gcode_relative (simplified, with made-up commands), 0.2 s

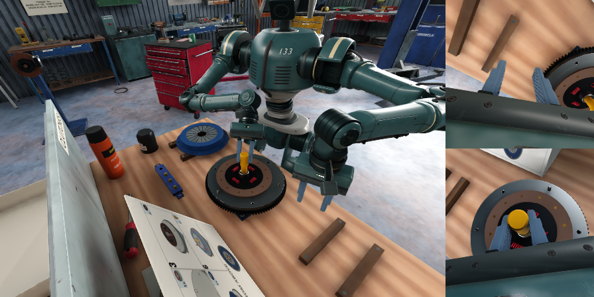R 422 109 148, 62 35 -70, 50 -87 1, 27. L 469 353 173, 1 0 -100, 17 -99 0, 45. Base. Camera 843 418 593, -57 -55 -60, -66 75 -5

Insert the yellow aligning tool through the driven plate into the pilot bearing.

T1 G91 G1 X-0.8 Y1.7 Z-3.0 A0.0 B0.0 C0.0 S0.0
